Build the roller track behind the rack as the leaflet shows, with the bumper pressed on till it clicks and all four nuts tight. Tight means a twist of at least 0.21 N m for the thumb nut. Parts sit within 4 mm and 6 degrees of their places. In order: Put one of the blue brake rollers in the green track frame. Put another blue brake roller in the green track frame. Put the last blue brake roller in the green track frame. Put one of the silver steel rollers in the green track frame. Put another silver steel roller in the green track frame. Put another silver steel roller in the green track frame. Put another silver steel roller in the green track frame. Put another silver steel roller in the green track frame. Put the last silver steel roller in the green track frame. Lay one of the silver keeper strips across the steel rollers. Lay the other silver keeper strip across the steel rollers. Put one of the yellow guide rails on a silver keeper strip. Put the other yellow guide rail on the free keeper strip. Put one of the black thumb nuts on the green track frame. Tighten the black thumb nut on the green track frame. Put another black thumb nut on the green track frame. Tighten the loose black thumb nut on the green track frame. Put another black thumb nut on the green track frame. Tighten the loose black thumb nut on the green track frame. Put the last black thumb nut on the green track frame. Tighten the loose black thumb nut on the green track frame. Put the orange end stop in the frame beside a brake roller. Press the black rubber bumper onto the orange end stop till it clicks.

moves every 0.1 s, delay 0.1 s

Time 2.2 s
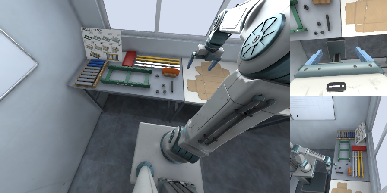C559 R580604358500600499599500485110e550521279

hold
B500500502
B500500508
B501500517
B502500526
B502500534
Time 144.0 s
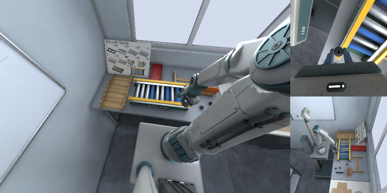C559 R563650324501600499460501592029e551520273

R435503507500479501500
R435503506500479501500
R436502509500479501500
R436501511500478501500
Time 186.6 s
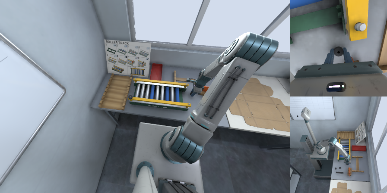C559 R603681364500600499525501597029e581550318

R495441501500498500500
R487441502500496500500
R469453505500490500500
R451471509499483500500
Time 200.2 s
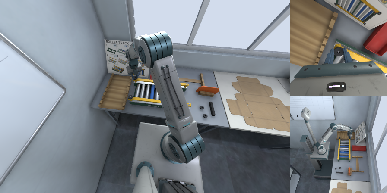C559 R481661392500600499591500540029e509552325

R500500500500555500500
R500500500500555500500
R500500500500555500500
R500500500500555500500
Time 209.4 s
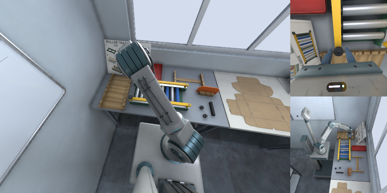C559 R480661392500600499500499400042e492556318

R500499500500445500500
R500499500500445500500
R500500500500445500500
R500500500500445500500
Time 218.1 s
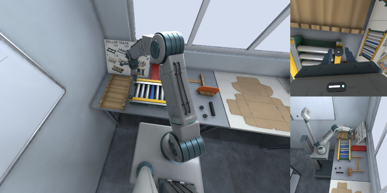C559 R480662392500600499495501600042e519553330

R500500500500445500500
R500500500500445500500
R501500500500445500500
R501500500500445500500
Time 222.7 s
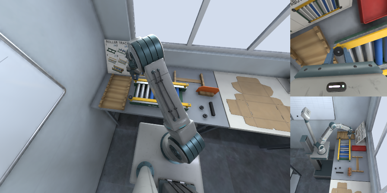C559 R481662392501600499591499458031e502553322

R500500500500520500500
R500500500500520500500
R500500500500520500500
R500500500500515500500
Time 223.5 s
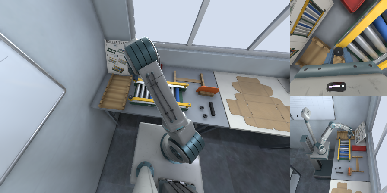C559 R481662392501600499563499422031e497555320

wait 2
R500500500500499500500
R500500500500502500500
R500500500500507500500
R500500500500510500500
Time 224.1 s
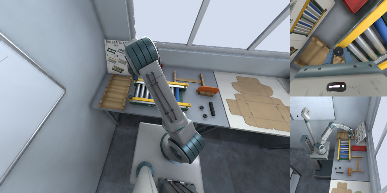C559 R480662392501600499565499424030e497555320

R500500500500507500500
hold
hold
R500500500500502500514
R500500500500502500512
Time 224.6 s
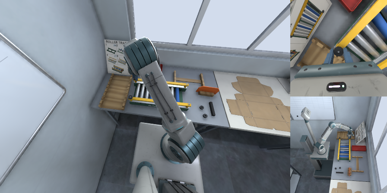C559 R480662392501600499560499420030e497555320

hold
hold
hold
hold
R501490500
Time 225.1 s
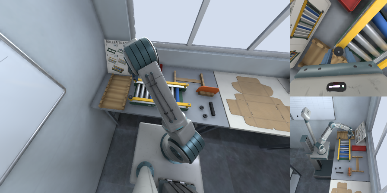C559 R480662392501600499558499419042e497555320

R504480498500499500500
R516472493500495500500
R530472487500491500500
R546480482500488500500
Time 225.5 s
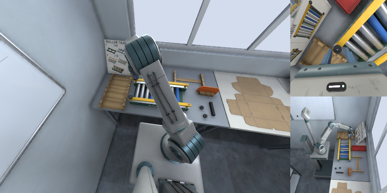C559 R482657391501600499559499419042e499550317

R556492477500485500500
R560499475500484500500
R561500474500484500500
R561500474499483500500
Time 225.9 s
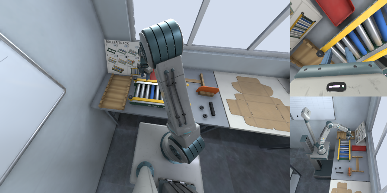C559 R504650381500600500575500434042e512539311

R561500475499483499500
R561500475500484499500
R560500474500484500500
R560500474500483500500
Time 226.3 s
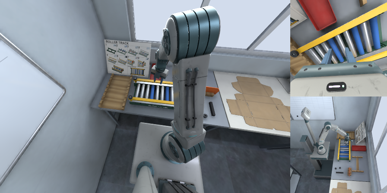C559 R529650370500600500589500454042e526532306

R561500475500483499500
R561500475499484499500
R561500475499484499500
R561500475500483500500
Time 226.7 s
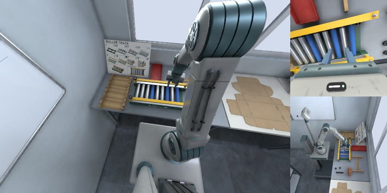C559 R554650359500600500597500477042e539528301

R560500474500483500500
R561500474500483499500
R561500475500484499500
R560500475499484499500
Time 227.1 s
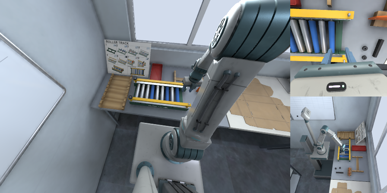C559 R576650350499600500600501498042e550526297

R559501475499484500500
R553504477500485500500
R545507481500487499500
R532511486500491499500
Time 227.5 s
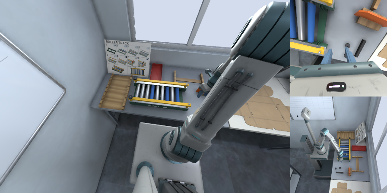C559 R603651338499600500597501523042e561528296

R522514491500494499500
R515517494500496500500
R510518496500497500500
R506519498
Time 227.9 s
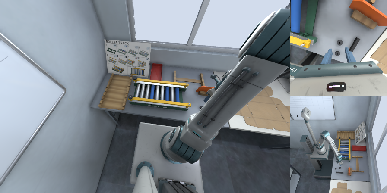C559 R613656334500600500594500533042e569531298

R503520498
R502521499500499500500
R501521499
R500521500
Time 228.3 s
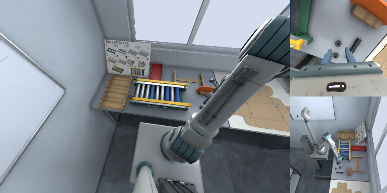C559 R616664332499600500594501535042e574535302

R500520500
R500518500
R500514500
R499507500
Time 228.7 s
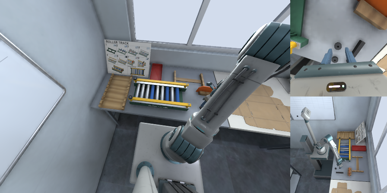C559 R616673332499600499593501536042e579539306

R499502500
hold
hold
R500507499
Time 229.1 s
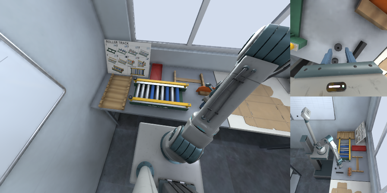C559 R616675332499600500593501536042e580540307

R499515498500501499500
R499519498
R500517499
R500514499
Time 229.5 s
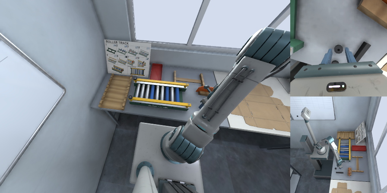C559 R615681332500600499594500535042e582543309

R500511500
R500506500
R500502500500500500460
R500500500500500500460
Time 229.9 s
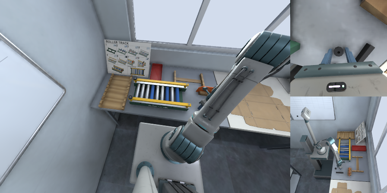C559 R615685332500600500594500535042e585546311

R500500500500500500467
hold
R500498500
R500490500
R500480500e486487495
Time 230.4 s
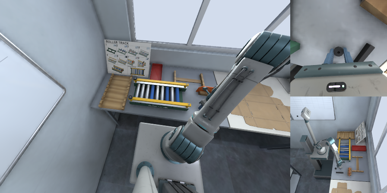C559 R615685332500600500594500535031e585546311

R500464499
R499452500
R498442499499498500500
R494440499499494500500
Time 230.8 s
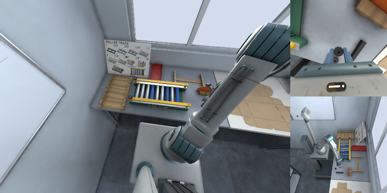C559 R615674332500600500594500535031e576538306

R485452498499484500500
R476469497500474501500
R471486497500468501500
R470496497500467500500
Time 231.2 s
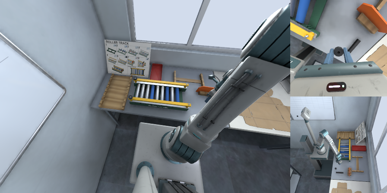C559 R610652331500600499584500554031e565527293

R470501496499467500500
R470501496499468500500
R471500497500468501500
R470500497500467501500
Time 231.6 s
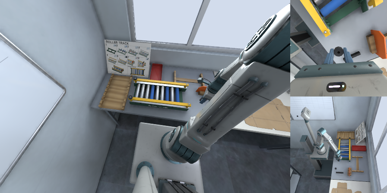C559 R597651330500600499550501587031e560524287

R471500496500467500500
R471500497500469500500
R474500497500472500500
R478501497500476500500
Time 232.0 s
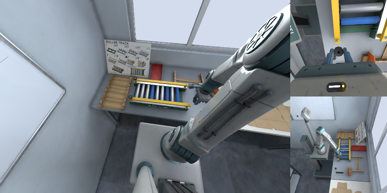C559 R585651328500600499505501600031e556523283

R483503498500481500500
R488505499500487501500
R494508499500493501500
R498511499
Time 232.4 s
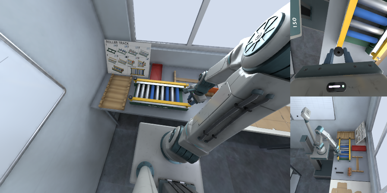C559 R578652328501600499478501598031e554522282

R500510500
R500506501
R500502501
R500501500
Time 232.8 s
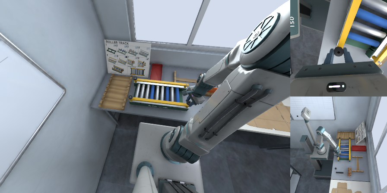C559 R577656327500600499474501597031e556523284

hold
hold
hold
R502500500
R505501501
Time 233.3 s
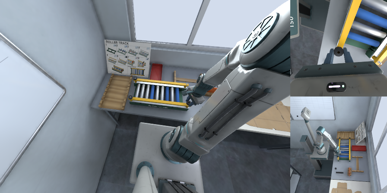C559 R577656327500600499475500597031e556523285

R506501501
R506501501
R505502501
R505503501
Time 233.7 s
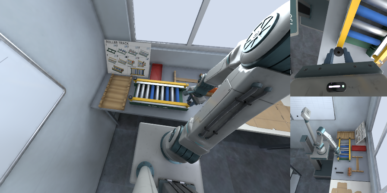C559 R579656328500600499475500597031e557523286

R504504501
R502505500
R501505500
R500506500
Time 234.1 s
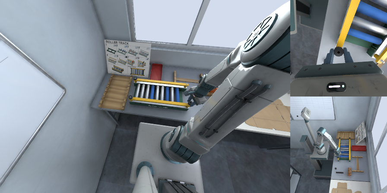C559 R581658328500600499475500597031e559524288

R500506500
R500506500
R500505500
R500504500
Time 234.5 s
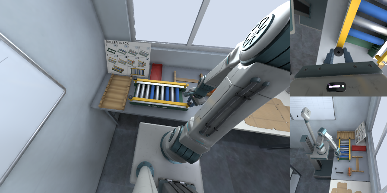C559 R581660328500600499475500597031e560525290

R500500500
hold
hold
hold
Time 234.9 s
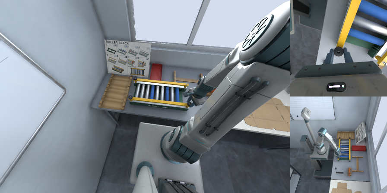C559 R581661328500600499475500597031e560525290

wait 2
R501500500500522500500
R501500500500543500500
R501500500500553499500
R501500500500554500500
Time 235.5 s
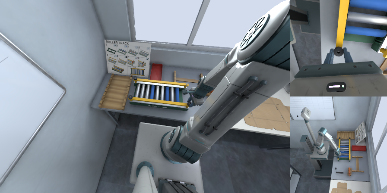C559 R581661328500600499504501600031e559525291

R501500500500554500500
R500500500500554500500
R500500500500554500500
R500500500500554500500
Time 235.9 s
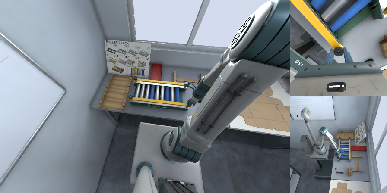C559 R581661328500600499573501568031e555525293

R501500500500553500500
R501500500500553500500
R501500500500554500500e487502507
R501500500500554500500
